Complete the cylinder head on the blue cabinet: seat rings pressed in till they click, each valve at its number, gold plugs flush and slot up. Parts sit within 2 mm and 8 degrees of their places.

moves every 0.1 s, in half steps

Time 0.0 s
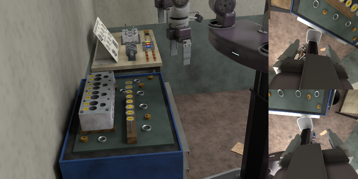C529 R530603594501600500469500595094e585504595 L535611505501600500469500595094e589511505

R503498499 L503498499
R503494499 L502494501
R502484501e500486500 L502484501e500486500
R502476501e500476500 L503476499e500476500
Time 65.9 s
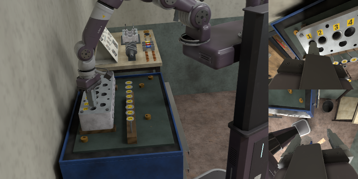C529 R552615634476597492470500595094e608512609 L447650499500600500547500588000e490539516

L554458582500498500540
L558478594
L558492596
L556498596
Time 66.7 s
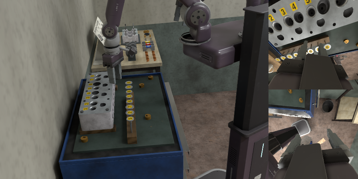C529 R553615634476597492470500595094e608512609 L468644535500600499546501589040e499523539

L560510597500498500500
L558520594
L556528594
L555538591502500501500
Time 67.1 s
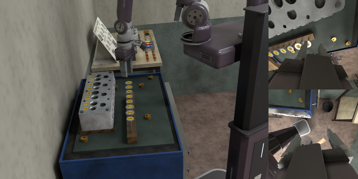C529 R553615634476597492470501595094e608512609 L481648557500600498545502589040e501523554

L554548589
L552558582
L550566575
L544570562
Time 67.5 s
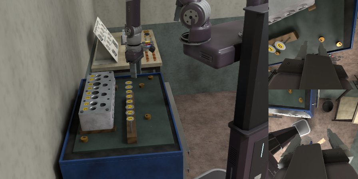C529 R553615634476597492470501595094e608512609 L491660575499600497545503589040e504534569

L533568545
L521554524
L510534508
L504516501
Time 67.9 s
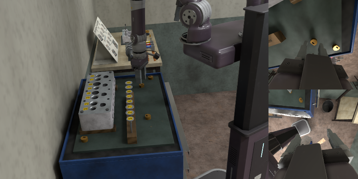C529 R553615634475597492470501595094e608512609 L496671581499600498545502589040e506545575

L504506499502500501500
hold
hold
hold
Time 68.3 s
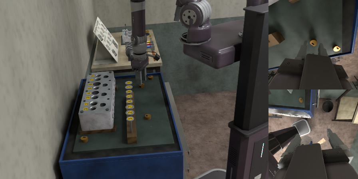C529 R553615634475597492470501595094e608512609 L496672581499600499545502589040e506546575

L502508501
L502518501502498501500
L504522501
L502518501
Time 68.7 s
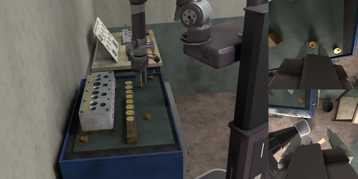C529 R553615634475597492470501595094e608512609 L496676581499600499544501590040e506549575

L503512499
L503504499
L503500499
hold
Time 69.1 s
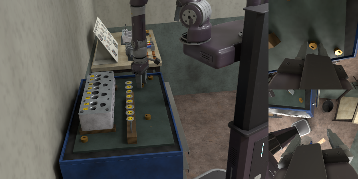C529 R553615634475597492470501595094e608512609 L496678581499600499544501590040e506551575

L503498499500500500460
hold
hold
hold
L503494499
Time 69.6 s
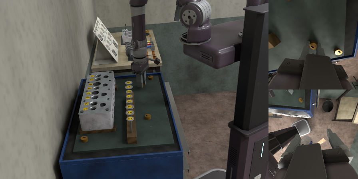C529 R553615634475597492470501595094e608512609 L496678581499600499544501590026e506551575

L503484499
L503466492
L506444483
L507428468
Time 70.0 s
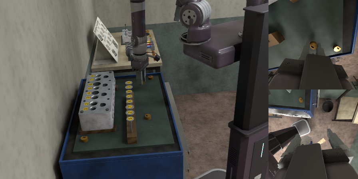C529 R553615634476597492470501595094e608512609 L496671580499600500544501590026e506544574

L508422452
L510422436498502499500
L510426427
L511438419
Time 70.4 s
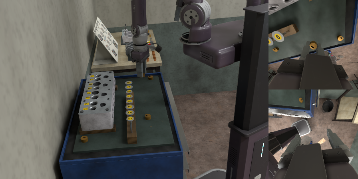C529 R553615634475597492470501595094e608512609 L497655568499600500545501589026e508528563

L511458413
L511492413
L510532417496502499500
L508562427
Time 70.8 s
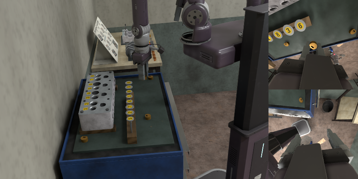C529 R553615634475597492470501595094e608512609 L499652552500600500545500589026e509527549

L509578437
L507580454
L505576468
L502560482
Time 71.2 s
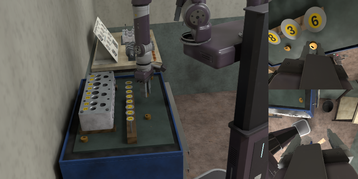C529 R553615634475597492470501595094e608512609 L501668541500600499546501589026e510544541

L503540492499502502500
L503522497
L503510499
L502506501
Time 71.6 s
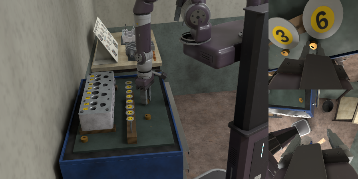C529 R553615634475597492470501595094e608512609 L501677539500600499547501588026e511550540

L502504501
hold
hold
hold
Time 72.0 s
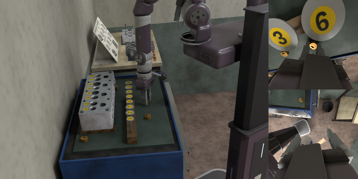C529 R553615634476597492470501595094e608512609 L501677539500600499547501588026e511551540

L503498499500500500514
hold
hold
hold
L502492501
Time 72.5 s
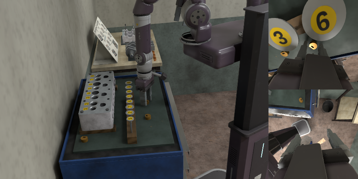C529 R553615634475597492470501595094e608512609 L501677539500600499547501588040e511551540

L504480501
L504460508501500498500
L506438519501498498500
L508426543500496500500
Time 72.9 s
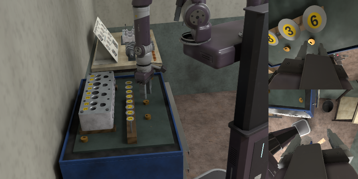C529 R553615634476597492470500595094e608512609 L501667542500600499546501589040e510543542

L512428570
L515436590500496500500
L517444599502496501500
L517454603502496501500
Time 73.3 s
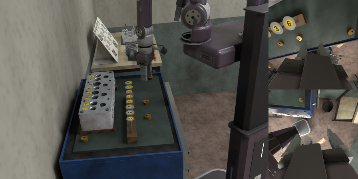C529 R553615634476597492470500595094e608512609 L503654561499600498543502590040e515529555

L518472606503496499500
L518496606503496499500e496494590
L518524606e497522588
L517542603504496499500e498542586
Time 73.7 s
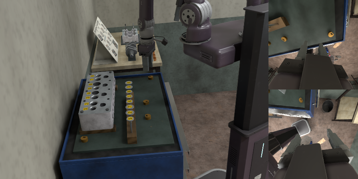C529 R553615634476597492470500595094e608511609 L506655583499600498541503591040e517528573

L518552600e500552587
L518558589504496501500e500558580
Re500500500 L515564573e501564566
Re499498502 L511558548503498499500e499558546
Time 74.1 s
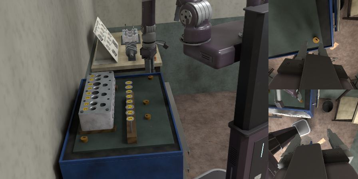C529 R553615635475597492470500595094e608512609 L508667601499600498539502592040e518540588

L507544522503498499500
L504526506
L504512499
L503502499
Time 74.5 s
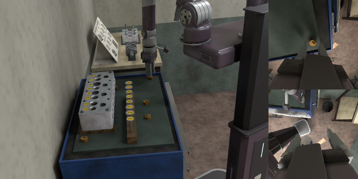C529 R553615634475597492470500595094e608511609 L509673602499600499538501592040e517546592

hold
hold
hold
L501508498500498500500
L501518496500496500500
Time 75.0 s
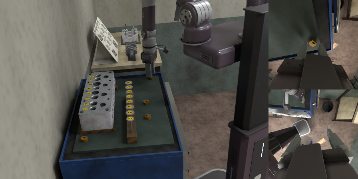C529 R553615634475597492470501595094e608512609 L508673602499600499538501593040e517547592

L501522496
L503520497
L503512499
L502504501
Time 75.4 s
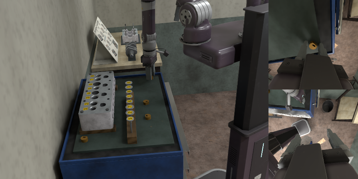C529 R553615634475597492470501595094e608512609 L508678602499600499537501593040e516551592

hold
hold
L501498498500500500460
hold
hold
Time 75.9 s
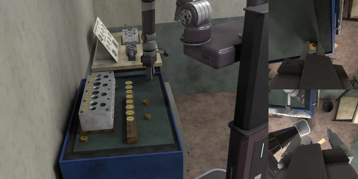C529 R553615634475597492470501595094e608512609 L508678602499600499537501593026e516551593

hold
L503496499
L504486495498500499500
Re499502502 L506472489495500496500e491474507
L503454472
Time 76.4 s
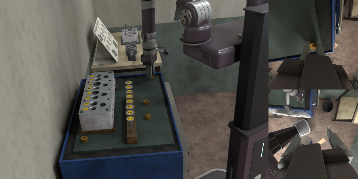C529 R553615634475597492470501595094e608512609 L509675601501600498537502593026e516548593

L503442448
L505438424
L507442407498498499500
L507448399498490499500
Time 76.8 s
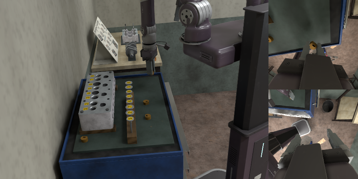C529 R553615634475597492470501595094e608512609 L509663587501600498536502593026e515536581

L507454399498478499500
L505460400498468499500
L504462402497462501500
L506466403497462501500
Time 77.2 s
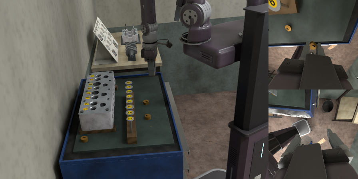C529 R553615634476597492470501595094e608512609 L510654566502600498516501599026e517527563

L507468401498460499500
L508474397496460499500
L505482394496460499500
L505494394498460499500
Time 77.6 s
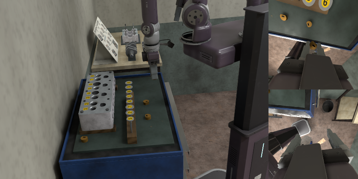C529 R553615634475597492470501595094e608512609 L512649545503600499488501599026e518522545

L507504394497460501500
L506514396496460501500
L505524400496460499500
L504534402496464499500
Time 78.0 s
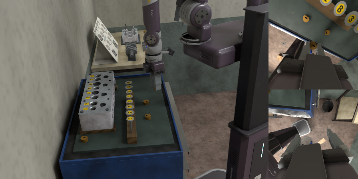C529 R553615634475597492470501595094e608512609 L513652527503600500463501593026e518526527

L504544402496470499500
L506552405496480499500
L507560407
L506564422
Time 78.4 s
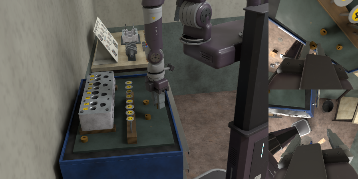C529 R553615634475597492470501595094e608512609 L514664505505600501447502584026e518538510

L504564440497500501500
L501550466501500504500
L500534487502500505500
L499520496502500505500
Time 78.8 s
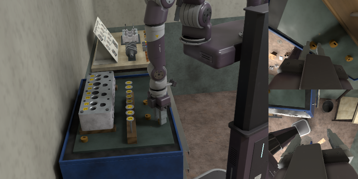C529 R553615634475597492470500595094e608512609 L514676497503600502446500584026e518549501

L502510501
L502504501
L502502501
hold
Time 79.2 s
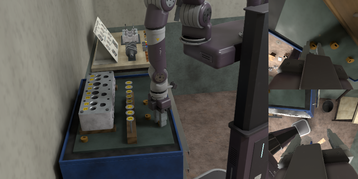C529 R553615634475597492470500595094e608512609 L514677496501600502446499584026e518550500

hold
R494504492499498502460 L502500501500500500514
R483512481499496504460 L502498501
R465522467497494509460 L502490501498500499500
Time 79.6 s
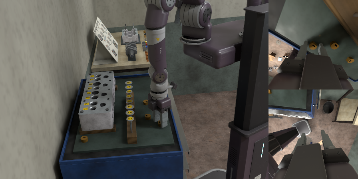C529 R550617631474596491468500595039e607512609 L514677496501600502446499584040e518550500

R450530455495492513460 L502476501
R440536447495492515467 L498454506498494499500
R436538442494490517500 L490434509500486500500
R436538440494490517500 L474424519500476500500
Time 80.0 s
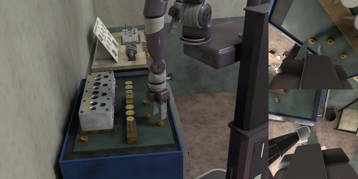C529 R539624621466593486463500593000e599518607 L513668497502600501442500582040e518542503

R441536444494490517500 L463426527500472500500
R462522464 L471452522502482501500
R487506487496498505500
L503498503502498501500
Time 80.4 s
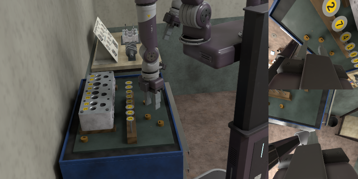C529 R530629613461590482458500591000e594524606 L507658501502600501432500574040e512531505

R504498501499500502500
L503498503500500500503
R482510483498496506500e498498499 L482482515500490500500e499488527
R455526459494492511500e472536490 L450460534500478500500e498488525
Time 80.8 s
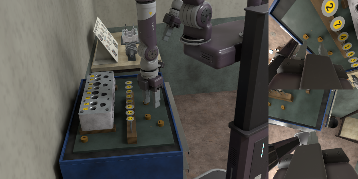C529 R528630611458588480457500590000e593525606 L504656502502600501428501570043e512530507

R439538445493490514500 L427454551501470503500
R434540441493490514500 L419462557499468502500
R434540439492490516500 L423474552499470502500
R434538439490488516500 L433486547502472501500
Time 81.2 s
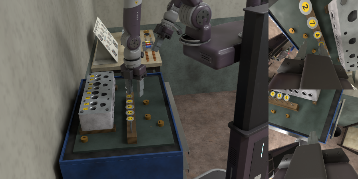C529 R513639598451583472450500587000e586537603 L488649513501600500415500552043e506524519

R438536440490488516500 L455500533502480501500
R437536442490490518500 L476510519
R435536448489494519500 L493510508503498503500
R434534458489496519500 L499504502
